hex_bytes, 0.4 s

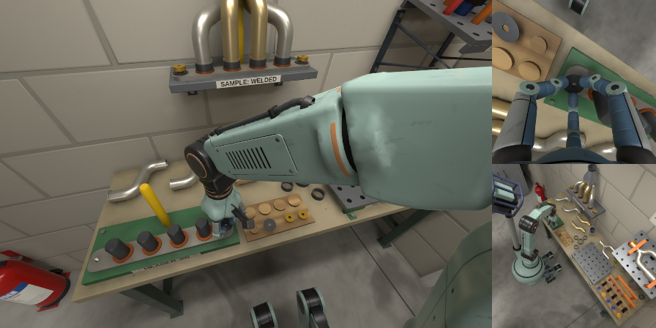R -57 463 239, 1 100 0, -97 1 -26, 22, tips 0 -18 145, 16 9 146, -18 9 145. Base. Head -14 45. Camera 1281, 0 70 71, 100 0 0

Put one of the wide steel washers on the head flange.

80680A8CE7F67EF800F26800800800800800800800800800800800800800800
